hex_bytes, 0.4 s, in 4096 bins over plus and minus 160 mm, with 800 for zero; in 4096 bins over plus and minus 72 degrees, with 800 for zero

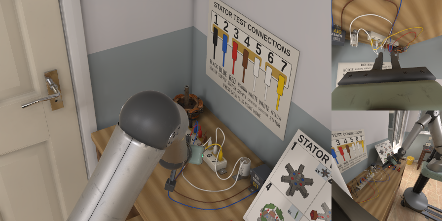R 50 894 987, 21 64 74, -96 0 27, 21. Camera 1859, -1 60 80, 100 2 0

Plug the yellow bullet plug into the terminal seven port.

done
